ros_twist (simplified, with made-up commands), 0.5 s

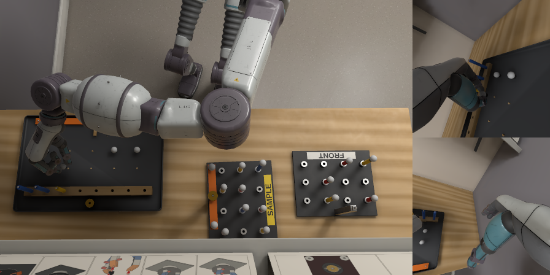R 735 -474 316, 0 0 -100, 98 -20 0, 119, tips 21 -14 152, 30 130 154, 6 130 155. L 764 -228 61, 26 34 -90, -90 43 -10, 3, tips 21 -41 153, 24 -73 155, 9 -54 86. Camera 854 236 1154, -26 -7 -96, -29 96 0

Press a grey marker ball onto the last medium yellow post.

right_twist: {linear: {x: 0.000, y: 0.000, z: 0.000}, angular: {x: 0.00, y: 0.00, z: 0.00}}
right_gripper: {position: 0.119}
right_thumb: {thumb_x: 0.000, thumb_y: 0.000, thumb_z: 0.000}
right_index: {index_x: 0.000, index_y: 0.000, index_z: 0.000}
right_middle: {middle_x: 0.000, middle_y: 0.000, middle_z: 0.000}
left_twist: {linear: {x: 0.108, y: 0.031, z: 0.102}, angular: {x: 0.00, y: 0.00, z: 0.00}}
left_gripper: {position: 0.000}
left_thumb: {thumb_x: 0.000, thumb_y: 0.000, thumb_z: 0.000}
left_index: {index_x: 0.000, index_y: 0.000, index_z: 0.000}
left_middle: {middle_x: 0.000, middle_y: 0.000, middle_z: -0.009}
